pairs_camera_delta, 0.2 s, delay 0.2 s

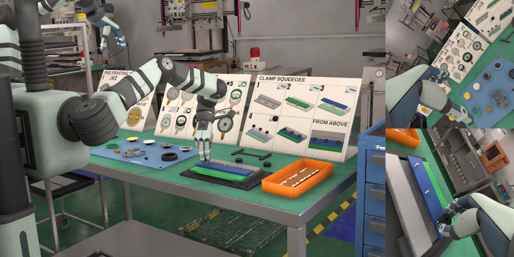R 48 93 1469, 6 97 24, -27 25 -93, 19, tips 12 24 104, 20 54 105, 4 56 105, -9 36 47. L -284 -288 1585, 6 97 24, -64 22 -74, 81, tips 13 10 103, 18 -89 104, 3 -89 105, -11 -90 102. Base. Camera 1298, -6 -97 -24

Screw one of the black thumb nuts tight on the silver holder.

R: position x=+1 y=+4 z=+1 grip=-15 thumb thumb_x=+2 thumb_y=+17 thumb_z=-5 index index_x=-1 index_y=-8 index_z=-3 middle middle_x=+0 middle_y=-9 middle_z=-3 ring ring_x=+0 ring_y=+0 ring_z=+0 | L: position x=+0 y=+0 z=+0 rotation rx=+0.0 ry=+0.0 rz=+0.0 | base forward=+0 left=+0 turn_left=+0.0
